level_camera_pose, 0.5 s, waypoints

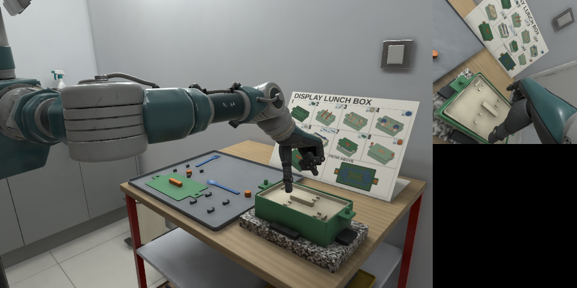R 188 297 651, 20 96 -18, 71 -2 70, 70, tips 15 -12 123, 15 104 124, 6 43 78, -10 40 66, -21 39 60. Base. Camera 434, -1 30 95, 100 4 0
R547574413520596482571498570070t500500500i500500500m500500500r500500500l500500500 B500500500

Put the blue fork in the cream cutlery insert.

R542575422516597481578499563050t500515501i500484498m500501497
